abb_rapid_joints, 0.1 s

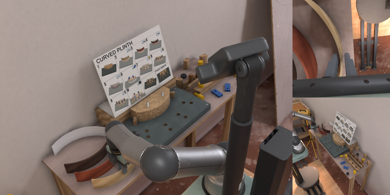R joints 89 -53 101 124 62 62 -110, 384 214 907, 0 0 -100, -100 3 0, 15. Torso joints 506. Base. Camera -334 694 1958, 58 -52 -63, -71 -70 -7
MoveAbsJ [88.5,-52.6,100.8,124.2,61.5,62.4,-110.3], vmax, fine, tool0;
g_MoveTo 14.7;
Set_torso [506.0];
Set_base [0.0,0.0,0.0];

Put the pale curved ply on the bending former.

MoveAbsJ [88.5,-52.5,100.8,124.3,61.4,62.3,-110.8], vmax, fine, tool0;
g_MoveTo 0.0;
